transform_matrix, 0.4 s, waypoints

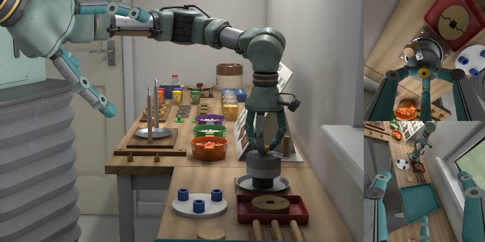R 454 -126 1199, 27 81 -51, 96 -27 8, 142, tips 0 -82 147, 71 41 147, -71 41 147. L 509 429 940, -1 0 -100, 10 -100 0, 20, tips 0 18 146, 14 -13 146, -16 -4 145. Base. Camera 880 -715 1277, -45 87 -22, 89 46 -1
right matrix: 0.075 0.960 0.269 0.454 0.514 -0.269 0.814 -0.126 0.854 0.078 -0.514 1.199; gripper: 0.142; thumb: 0.000 -0.082 0.147; index: 0.071 0.041 0.147; middle: -0.071 0.041 0.147
left matrix: 0.995 0.100 -0.006 0.509 0.100 -0.995 0.001 0.429 -0.006 -0.001 -1.000 0.940; gripper: 0.020; thumb: 0.000 0.018 0.146; index: 0.014 -0.013 0.146; middle: -0.016 -0.004 0.145
base: 0.000 0.000 0.000

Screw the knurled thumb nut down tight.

right matrix: 0.074 0.960 0.270 0.455 0.515 -0.269 0.814 -0.126 0.854 0.079 -0.514 1.199
left matrix: 0.992 -0.126 -0.002 0.510 -0.126 -0.992 0.003 0.428 -0.002 -0.003 -1.000 0.940; gripper: 0.005; thumb: 0.000 0.003 0.138; index: 0.001 0.012 0.133; middle: 0.009 -0.007 0.134
